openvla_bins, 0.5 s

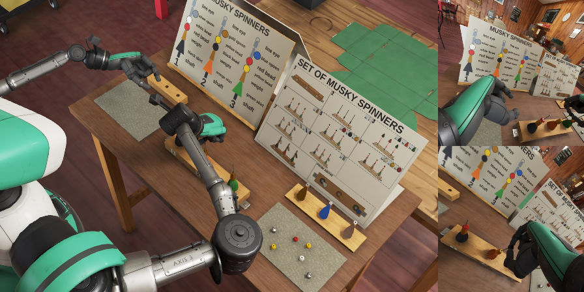R -35 -10 1307, -1 60 80, 72 -55 42, 2, tips 18 34 106, 18 57 107, 6 44 65, -10 42 57, -22 41 52. L -195 -187 1398, 67 73 8, -62 63 -47, 14, tips 15 -27 124, 15 -68 126, 6 -43 74, -10 -40 66, -21 -39 60. Base. Camera 1181, 1 -60 -80

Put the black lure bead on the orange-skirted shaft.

127 146 151 128 128 128 1 128 128 128 128 128 128 128 128 128 128 128 128 128 128 128 128 128 128 128 128 128 37 128 128 128 128 128 128 128 128 128 128 128 128 128 128 128 128 128 128
